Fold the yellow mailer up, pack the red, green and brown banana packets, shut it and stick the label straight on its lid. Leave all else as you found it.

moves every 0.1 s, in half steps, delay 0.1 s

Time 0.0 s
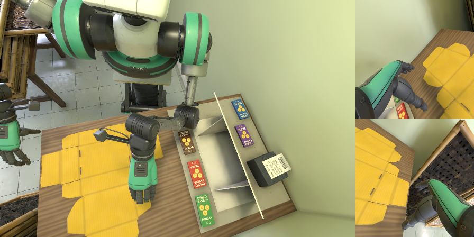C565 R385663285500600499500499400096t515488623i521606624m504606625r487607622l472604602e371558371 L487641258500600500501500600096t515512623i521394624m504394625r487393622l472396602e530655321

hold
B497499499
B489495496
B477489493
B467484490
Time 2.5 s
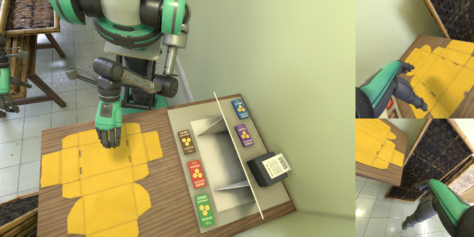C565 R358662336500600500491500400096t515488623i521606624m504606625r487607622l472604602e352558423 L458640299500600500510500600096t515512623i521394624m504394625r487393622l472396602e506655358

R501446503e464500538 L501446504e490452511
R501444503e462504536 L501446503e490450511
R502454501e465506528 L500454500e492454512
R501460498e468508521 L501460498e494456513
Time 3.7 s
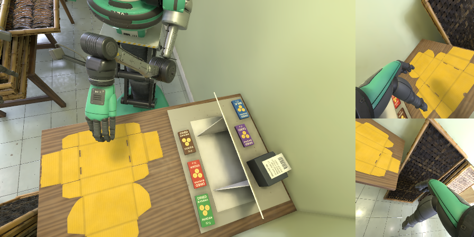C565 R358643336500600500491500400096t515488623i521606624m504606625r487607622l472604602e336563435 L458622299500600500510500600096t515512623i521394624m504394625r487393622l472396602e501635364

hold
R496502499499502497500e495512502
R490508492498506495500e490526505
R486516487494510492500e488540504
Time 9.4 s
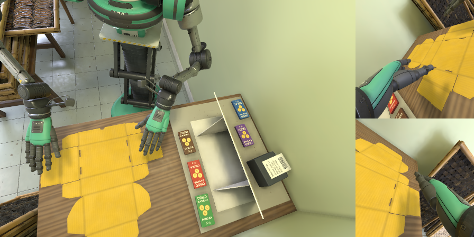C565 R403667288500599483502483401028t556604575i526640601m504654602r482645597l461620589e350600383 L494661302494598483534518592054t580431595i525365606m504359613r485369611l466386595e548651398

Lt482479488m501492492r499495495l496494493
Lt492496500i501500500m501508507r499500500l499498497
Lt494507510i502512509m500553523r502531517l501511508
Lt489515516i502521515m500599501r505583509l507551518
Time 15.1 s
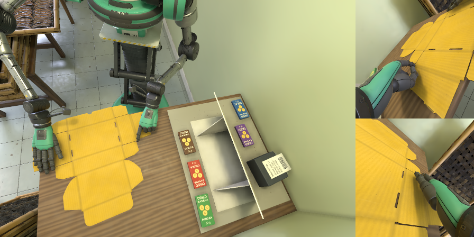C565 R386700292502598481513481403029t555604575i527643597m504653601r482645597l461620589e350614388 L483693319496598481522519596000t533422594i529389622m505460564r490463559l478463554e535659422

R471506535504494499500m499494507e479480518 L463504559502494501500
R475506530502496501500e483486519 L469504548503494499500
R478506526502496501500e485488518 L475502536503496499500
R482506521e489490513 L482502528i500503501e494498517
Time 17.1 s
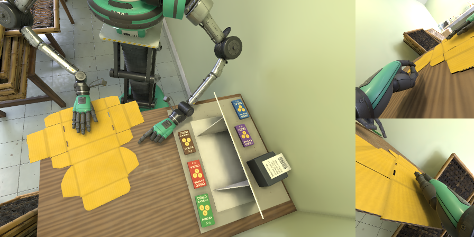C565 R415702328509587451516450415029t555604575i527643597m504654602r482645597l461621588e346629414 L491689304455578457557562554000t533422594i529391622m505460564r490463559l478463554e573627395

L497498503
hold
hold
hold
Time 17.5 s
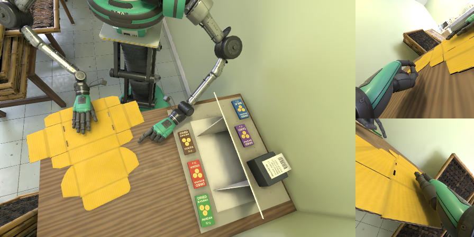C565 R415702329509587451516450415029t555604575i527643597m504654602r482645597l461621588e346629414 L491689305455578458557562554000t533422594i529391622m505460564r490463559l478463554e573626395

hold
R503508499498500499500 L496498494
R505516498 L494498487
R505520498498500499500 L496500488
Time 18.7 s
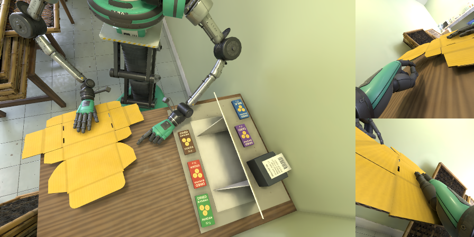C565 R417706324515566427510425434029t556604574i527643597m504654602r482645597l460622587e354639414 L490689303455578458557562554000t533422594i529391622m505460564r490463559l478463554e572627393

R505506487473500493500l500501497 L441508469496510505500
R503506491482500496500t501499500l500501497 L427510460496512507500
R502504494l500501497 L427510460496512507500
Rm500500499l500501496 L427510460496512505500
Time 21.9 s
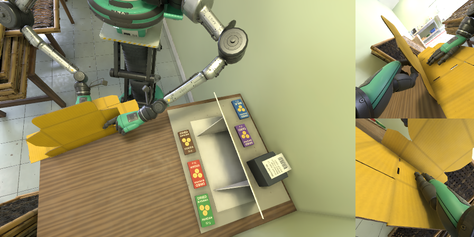C565 R415705331506592461517460410031t556603575i527644596m504654600r482646597l460622585e346630414 L459674312462591485585541534000t533422594i529388620m505460564r490463559l478463554e560596362

Rm500492509 L489532520506514481500
L490534516504508489500i501503502
Rt499500500m500491510 L490532516502504494500i502503501
Rm500489511r500491509 L490530516
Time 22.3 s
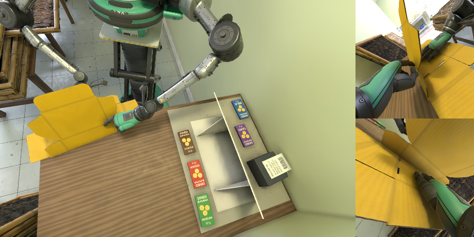C565 R415705331507592461517460410031t556604574i527644596m505654600r483645597l460622586e346630414 L457680317474596493592527527000t533422594i529386620m505460564r490463559l478463554e551588355

Rm500489512 L491530514
Rm500488512 L492528512i499506503
Ri500490510l500501500 Li498507503
L499512497i498508503
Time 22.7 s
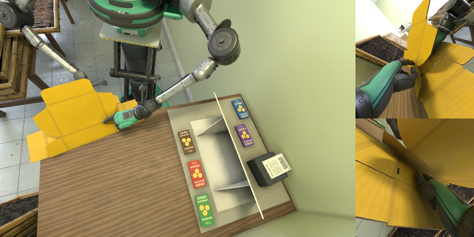C565 R415705331506592461517460410030t555604574i527644597m504654601r482645597l460622586e346630414 L456684321473596493592528526000t533422594i530384619m505460564r490463559l478463554e551593356

Rm500488512r501491509 L508496482i498510504
L521484465499500496500i498510504
Rl500500499 L526484454497496501500i498511504
L523494457497490509500i499508502
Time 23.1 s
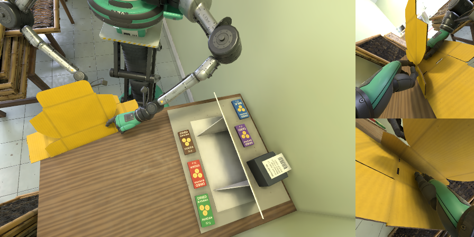C565 R415705331507592460517460410030t555604574i527643597m504654601r482645597l460623585e346630414 L458682316473596492592528526000t533422594i528391622m505460564r490463559l478463554e551591356

Rl500500499 L523508470495484515500i500505501
L527516482492478516500
Rr501492509 L543524498495472509500i501497499
Rm500488512l500500501 L557526513499468502500i501494498
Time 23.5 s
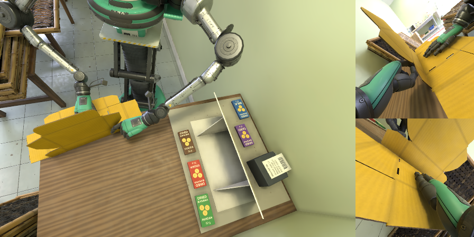C565 R415705331507592460517460410030t555604574i527643597m504654601r482645597l460623585e346630414 L464684310465592485585538537000t533422594i528397623m505460564r490463559l478463554e558600361

L561520531500466500500i501494498
Rr500493508 L562516542500468500500t499501501i501496499
L541508529499478497500
Ri499491509 L514504509t500500501i500499500
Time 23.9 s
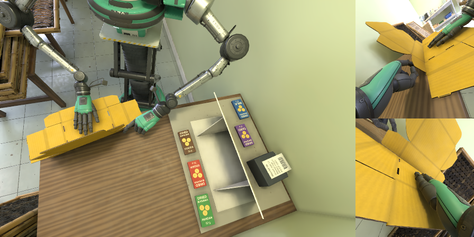C565 R415705331507592460517460410030t555604574i527643597m504654601r482645598l460623585e346630414 L477688317469592478574538556000t533422594i529391621m505460564r490463559l478463554e571613379

Rm500487512
Ri500491508r501492508
Rr501493507 L498500499
Ri500491508r501492507
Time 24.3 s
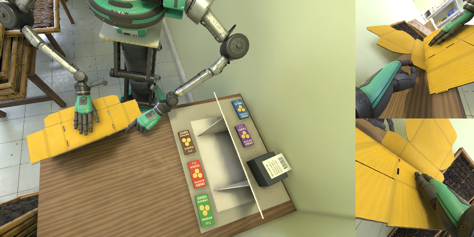C565 R415705331507591460517460410029t555604574i527643597m504653602r482645598l460623586e346630414 L477688317470593476573538557000t533422595i529390621m505460564r490463559l478463554e573615383

Ri500490509r500493506 L494498511500496500500
L488494528500488500500
L478488541500482500500
Ri499489510r501492508 L465480545500482500500
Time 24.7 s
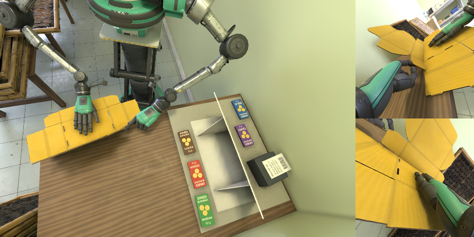C565 R415705331507592460517460410029t555604574i527643597m504653602r482644598l460623586e346630414 L476687321472593475570538561000t533422595i528390621m505460564r490463559l478463554e574617386

L453480539500486500500
L443484529500486500500e477536494
Rm500488512 L435494518500486500500i501499500e463544485
L432506506500486500500e451554481
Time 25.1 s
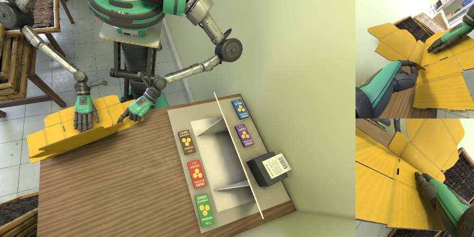C565 R415705331507592460517460410029t555604574i526642597m504653602r482644598l460623586e346630414 L466684329475593472562538569000t533422595i528391622m505460564r490463559l478463554e571625389

Ri500490510 L435514493500488500500e445554481
L444522479500488500500i502499499e443548481
L456518468498490499500i502498499
Ri500490510 L472516465i501499499
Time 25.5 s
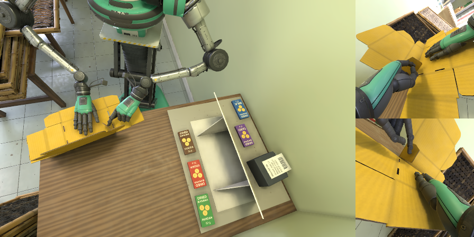C565 R415705331507592460517460410029t555604574i527643597m504653602r482644598l460623586e346630414 L454687327477593470555538574000t533422595i529391622m505460564r490463559l478463554e560635385

Ri500491510 L484514465
L493514464
Ri500491509 L499510472
Ri500492508
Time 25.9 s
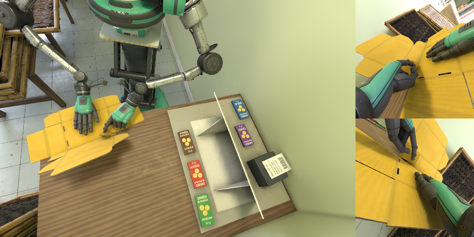C565 R415705331507592460517460410030t555604574i527643597m504654602r482644598l460623586e346630414 L451690320478592469554538575000t533422595i530390621m505460564r490463559l478463554e554638382

R490506511 L494494500503502497500i499499500
R482468511516500501500 L487482508508506494500
R464438500516500501500i499492507m499489511r500493507e465436498 L480468514513510492500
R444426485514500503500i499499501m499494506r500500501 L475460517515512488500i499500500
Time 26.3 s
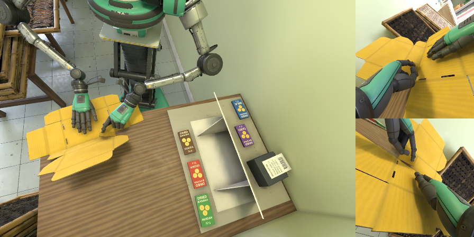C565 R413700332506593465517464408022t555604574i527637604m505645611r483638604l460623586e344627414 L449687320479594473557534574000t533422595i529389621m505460564r490463559l478463554e553637379

R434426475512498502500i500506494m500504496r499506495 L470456519515514486500
R431430474512498502500i500508492m500508493r499507493 L464452517515514486500i500501500
R430430470512498502500m500508492r499505494 L459456514515516486500e465468448
R430434463512498502500m500506493 L454468510515516486500e454470448
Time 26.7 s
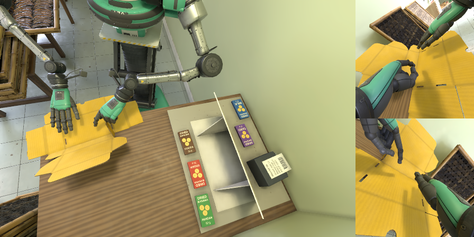C565 R399684327505596472518472406026t555603574i527642599m504648608r482643600l460623586e336611416 L443678324487598485567520571000t533422595i529390621m505460564r490463559l478463554e550631371

R435444450513498500500m500503496 L456498506513514487500e452484460
R439458432517498499500i500501499r500501499 L462536500510510491500
R444470422519500500500 L475562498506506494500
R449476415519500500500 L489566496
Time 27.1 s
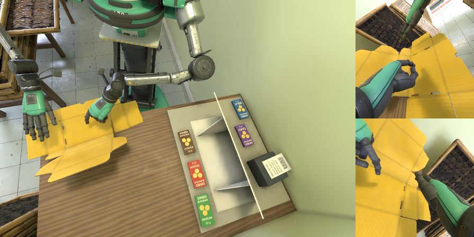C565 R385674315505598482520482404028t555604574i527643597m504650607r482645597l460623586e334602416 L434681326494600494575508566000t533422595i529390621m505460564r490463559l478463554e540627362

R464484433515498499500 L498554499
R484490467 L504536501
L503520503
L502516505
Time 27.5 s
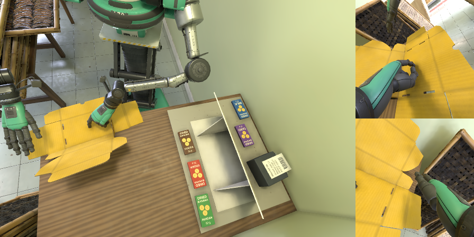C565 R378671304506599491520490403028t555604574i527644596m504650607r482645597l460623586e336602406 L434690325494600495575508565000t533422595i529390621m505460564r490463559l478463554e537631364

L503516503i500501501
R501502498 L502514501
hold
Li501505502
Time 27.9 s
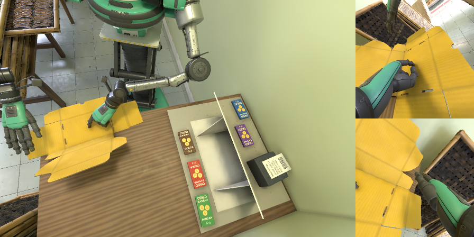C565 R378670305505599490520489403028t555604574i527644596m504650607r482645597l460623586e336602407 L434691326493600493575510565000t533422595i528387620m505460564r490463559l478463554e538632365

Li501506502
hold
Rm500506493 Li500507503
Rt511493505i499495506m500501498r500499501 Li500507503
Rt523468520i498486514m500493505r501494506l501499501
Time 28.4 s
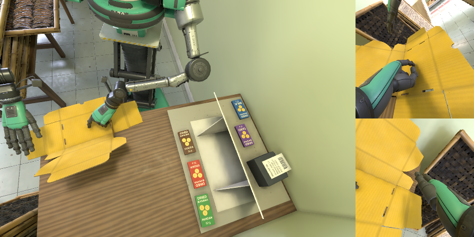C565 R378671305505599490520489403029t555603574i527644597m504652604r482645597l460623586e336603406 L433691326492599493575510565000t533422595i529387620m505460564r490463559l478463554e538633365

Rt515438539i496471523m500475518r503488512l504494506 Li500508503
Rt481414545i496470521m500465518r504473519l508488512 Li500509503
Rt442413531i497480512m500467513r504473517l509486513 Li500510504
Rt449442514i498487506m500477506r503477511l507490509
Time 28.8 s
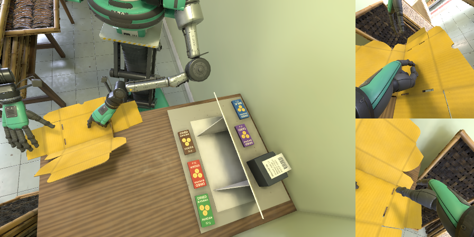C565 R378671305505599490520489403071t564533619i522614620m504623622r485626614l466615594e336603407 L433691326492599493575510565000t533422595i529388620m505460564r490463559l478463554e538633365

Rt465469499r502487505l504496504 Li499510504
Rl502496503
Rt493495498r500497501 Li499510503
hold
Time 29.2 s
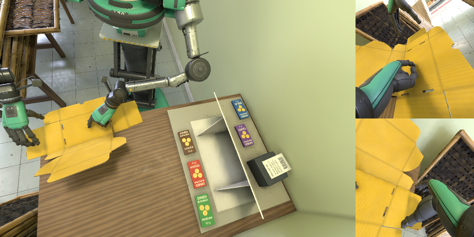C565 R378671305505599490520489403096t518489623i521606624m504607626r488608621l471606601e336603407 L433691326492599493575511565000t533422595i529388621m505460564r490463559l478463554e538633365

hold
Rt499500500 Li499511503
hold
hold
hold
Li499511504
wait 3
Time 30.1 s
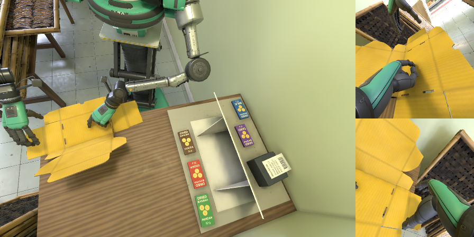C565 R378671305505599490520489403096t515488623i521606624m504607626r487607621l472605602e336603407 L433691326492599493575511565000t533422595i529390621m505460564r490463559l478463554e538633365

hold
hold
Li499511503
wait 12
Li499511504
hold
hold
hold
Li499510503
hold
hold
hold
hold
hold
hold
hold
hold
Li499510502
hold
hold
R496498469515502501500 L506518502
R494496439530504504500 L506522502i499511503
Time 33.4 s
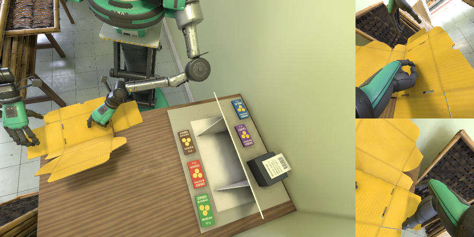C565 R378671304505599491520491402096t515488623i521606624m504607626r487607621l472605602e336603407 L433691326492599493575511565000t533422595i529390621m505460564r490463559l478463554e538633365

R499500423537504504500e554504398 L506522502
R504512427537502504500
R514530433535498503500 Li499512504
R526546448530494504500 Li499512504
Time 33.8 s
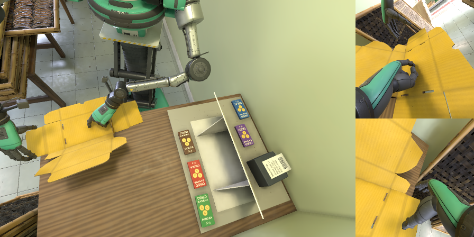C565 R378672290503598518518517403096t515488623i521605624m504607626r487607621l472605602e347604387 L433691326491599492575512565000t533422595i529390620m505460564r490463559l478463554e538633366

R536536476518492502500
R534514505507490498500
R512498525498486495500 Li499513504
R490490535493482489500
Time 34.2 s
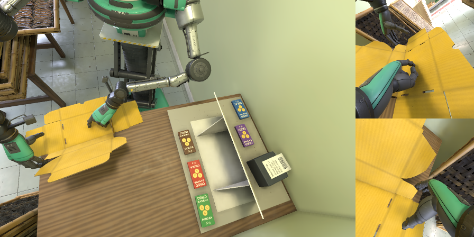C565 R385677287502596529525528407096t515488623i521606624m504607626r487607621l472605602e360607375 L433691326490599492575512565000t533422595i529390621m505460564r490463559l478463554e538633366

R478488545489482483500 Li499513505
R481490557483484482500 Li499513505
R495496564481490483500i501498501
R515502562482496485500e449494574 Li499512504
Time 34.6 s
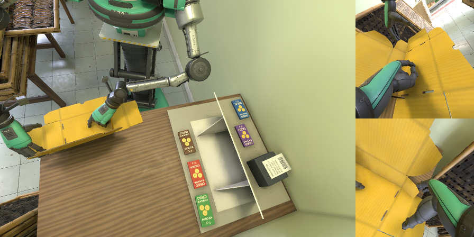C565 R382674298509598519538515409096t515488623i520607624m504607626r487607621l472605602e349608386 L433691326490599492575512565000t533422595i529391622m505460564r490463559l478463554e538633366

R532508555485496488500i502498501e464492557 Li499511503
R541516548485496495500i502498501e477498543 Li499510503
R543522534487496502500e487500527
R543522521488494504500 Li500511503
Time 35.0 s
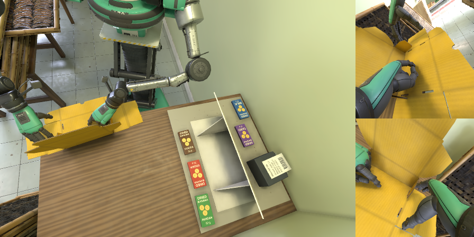C565 R389676309514599507541501409096t515488623i521606624m504607626r487607621l472605602e340607400 L433691326490599492575512565000t533422595i529390622m505460564r490463559l478463554e538633366

R541518510489496507500
R536516500492498510500
R532516494494502511500i501500500
R530518491495504509500
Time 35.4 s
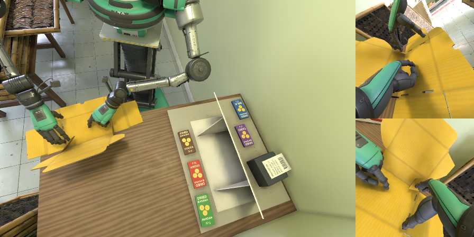C565 R397680310508600500543497410096t515488623i521605625m504607626r487607621l472605602e340608400 L433691326490599492575512565000t533422595i529390621m505460564r490463559l478463554e538633366

R527518488495504509500 Li499512504
R524516485497504508500i501501500
R515510488498504506500
R504502495i500502499
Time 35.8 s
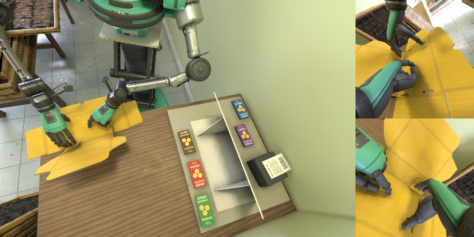C565 R403683308502600497540496408096t515488623i522604625m504607626r487607621l472605602e343611396 L433691326490599492575512565000t533422595i529390621m505460564r490463559l478463554e538633366

R496484505
R490464511501498498500i499502499
R483442513497492497500i499502499
R475428511493486496500 Li499512503
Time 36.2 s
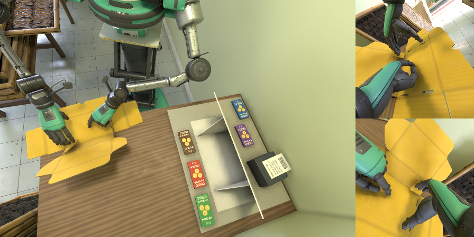C565 R402678310502600496540496409096t515488623i521606624m504607626r487607621l472605602e342610398 L433691326490599492575512565000t533422595i529390621m505460564r490463559l478463554e538633366

R470432502493478496500
R467446491495472496500
R470468477497470497500i500499501
R471486467499468497500
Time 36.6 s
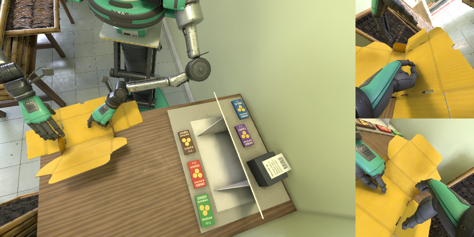C565 R396665309506599491555490417096t515488623i521607623m504607626r487607621l472605602e338603403 L433691326490599492575512565000t533422595i529390621m505460564r490463559l478463554e538633366

R472494465500466500500
R476494466500468500500
R486498478500480500500
R494500492500492500500e505498491
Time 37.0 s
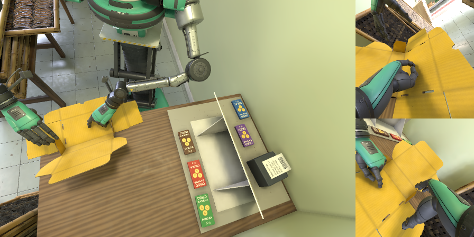C565 R391663303508599493572489432096t515488623i521606624m504607626r487607621l472605602e340605399 L433691326490599492575512565000t533422595i529390621m505460564r490463559l478463554e538633366

Re501494498 Li499512504
hold
hold
hold
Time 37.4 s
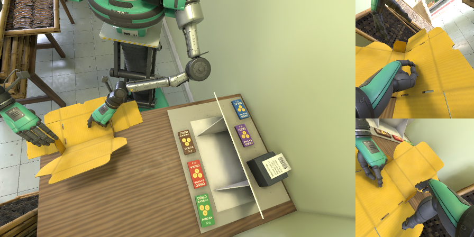C565 R390663303508599493573490433096t515488623i521606624m504607626r487607621l472605602e341604398 L433691326490599492575512565000t533422595i529390621m505460564r490463559l478463554e538633366

hold
Li499513504
R498502495
hold
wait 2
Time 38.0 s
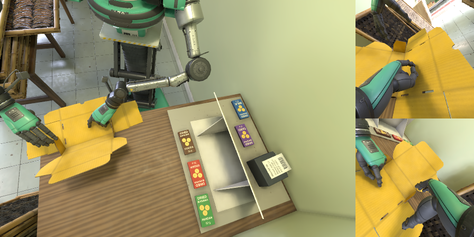C565 R390663302507599493573490433096t515488623i521606624m504607626r487607621l472605602e341604398 L433691326490599492575512565000t533422595i529390621m505460564r490463559l478463554e538633366

hold
Re502522505
Re506536508 Li500513504
Re508540507
Re510538508
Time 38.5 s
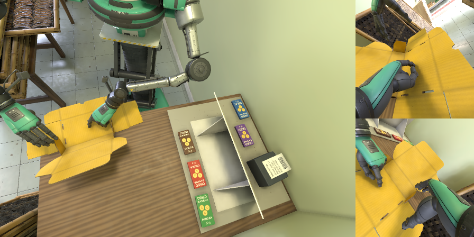C565 R390663302508599493573490433096t515488623i521606624m504607626r487607621l472605602e341608398 L433691326490599492575512565000t533422595i529390621m505460564r490463559l478463554e538633366

Re513542506 Li499513504
Re515542505
Re517544506
Re521546505
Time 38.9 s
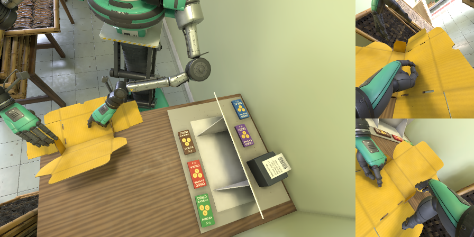C565 R390663302507599493573490433096t515488623i521606624m504607626r487607621l472605602e344617400 L433691326490599492575512565000t533422595i529390621m505460564r490463559l478463554e538633366

Re526548505
R499500497e528548503
R498502495500498500500e533546496
R494508475500484500500e538528471
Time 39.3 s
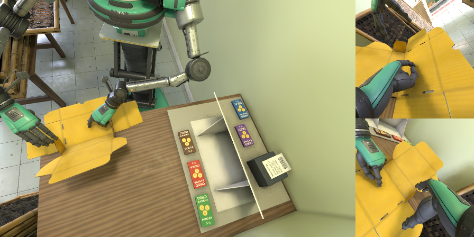C565 R390663302508599493573490433096t515488623i521605624m504607626r487607621l472605602e349627400 L433691326490599492575512565000t533422595i529390621m505460564r490463559l478463554e538633366

R491516457500470500500
R495526454500470500500
R497534465500478500500
R495536490
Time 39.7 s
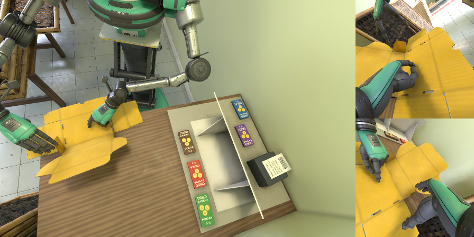C565 R389667295509599494584489447096t515488623i521605624m504607626r487607621l472605602e357630391 L433691326490599492575512565000t533422595i529390622m505460564r490463559l478463554e538633366

R492530510
R487520525500500500500
R482512534
R480508540m500499500
